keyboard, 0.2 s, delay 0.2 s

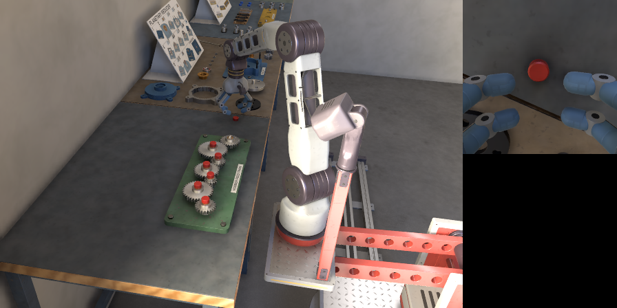R 38 798 1501, 0 100 0, -94 0 -35, 40, tips 19 -28 131, 18 28 131, -18 27 131, -18 -28 131. Base. Camera 826, 2 55 83, 100 -3 0

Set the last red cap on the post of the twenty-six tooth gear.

> f18 x9 thumb 0 5 0 index 0 -4 0 middle 0 -5 0 ring 0 4 0
